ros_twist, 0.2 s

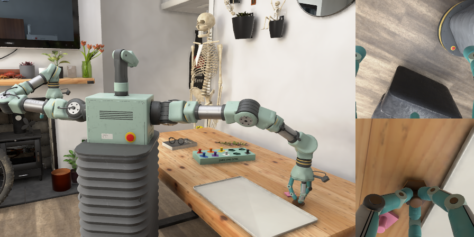R -83 -801 32, -1 0 -100, -38 92 0, 12, tips 0 -12 147, 12 7 148, -14 8 147. L 276 457 288, 0 0 -100, 0 -100 0, 142, tips 0 82 147, 71 -41 147, -71 -41 147. Base. Camera -1244 -362 609, 98 8 -21, 8 -100 2

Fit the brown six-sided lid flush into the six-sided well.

right_twist: {linear: {x: 0.076, y: 0.027, z: 0.142}, angular: {x: 0.00, y: -0.02, z: 0.00}}
right_gripper: {position: 0.000}
right_thumb: {thumb_x: 0.000, thumb_y: 0.071, thumb_z: -0.047}
right_index: {index_x: -0.090, index_y: -0.047, index_z: -0.070}
right_middle: {middle_x: 0.082, middle_y: -0.047, middle_z: -0.067}
left_twist: {linear: {x: 0.000, y: 0.000, z: 0.000}, angular: {x: 0.00, y: 0.00, z: 0.00}}
left_gripper: {position: 0.142}
left_thumb: {thumb_x: 0.000, thumb_y: 0.000, thumb_z: 0.000}
left_index: {index_x: 0.000, index_y: 0.000, index_z: 0.000}
left_middle: {middle_x: 0.000, middle_y: 0.000, middle_z: 0.000}
cmd_vel: {linear: {x: 0.000, y: 0.000}, angular: {z: 0.00}}
